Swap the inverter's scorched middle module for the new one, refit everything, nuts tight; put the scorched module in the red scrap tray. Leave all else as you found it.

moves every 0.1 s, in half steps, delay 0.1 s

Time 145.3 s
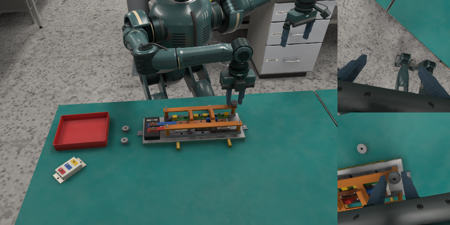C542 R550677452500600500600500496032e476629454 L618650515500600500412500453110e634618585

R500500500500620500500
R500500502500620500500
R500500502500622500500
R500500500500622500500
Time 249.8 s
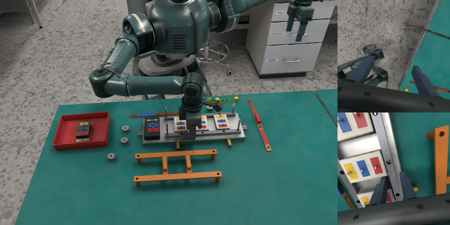C542 R511691428500600500504500400026e439644446 L619648523498600499512499401080e631624592

R503440507500498498500
R508432515500490498500
R520442543500470500500
R532464570500448502535
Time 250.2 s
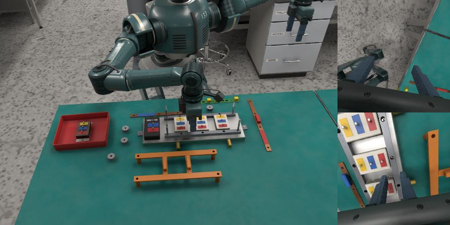C542 R512681429501600500507500400026e440640446 L619648523498600499512499401080e631624592

R541488589500428502500
R546504598500416500500
R547514600500408500500
R547518600500404500500
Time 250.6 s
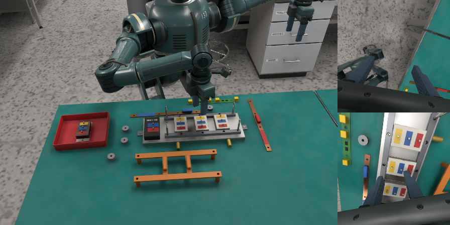C542 R520677446500600500552500415046e447638445 L619648523498600499512499401080e631624592

R547522600500404500500e565502498
R546526598502408500500
R544536594502416500500
R538544583502430500500
